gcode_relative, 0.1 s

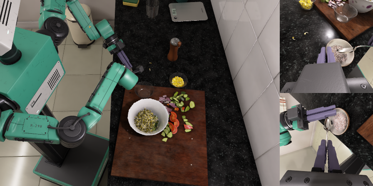R 270 281 91, -51 54 -67, 43 -51 -74, 6. L 304 371 33, 69 -36 -63, -30 -93 19, 4. Camera 612 -341 1021, -17 50 -85, 94 33 0

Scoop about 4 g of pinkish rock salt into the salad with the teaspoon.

T1 G91 G1 X-2.9 Y-1.3 Z-5.6 A0.4 B1.9 C-1.0 S0.0
T2 G91 G1 X0.0 Y0.0 Z0.0 A0.0 B0.0 C0.0 S0.4
